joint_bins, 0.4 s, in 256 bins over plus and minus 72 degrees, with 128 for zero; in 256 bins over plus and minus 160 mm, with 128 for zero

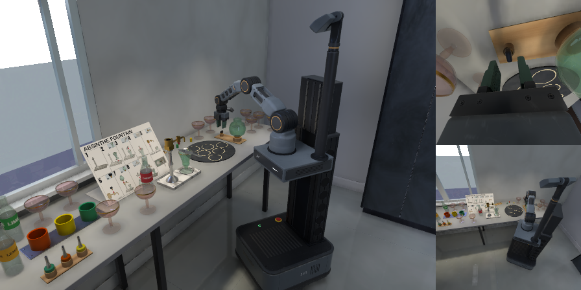R joints 79 56 67 1 57 -109, 171 -572 84, 1 0 -100, -49 87 -1, 34. Torso joints 494. Base. Camera 974 1255 811, -36 -84 -40, -92 40 -2

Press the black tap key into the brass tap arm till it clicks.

128 134 127 129 124 129 94 128 128 128 128
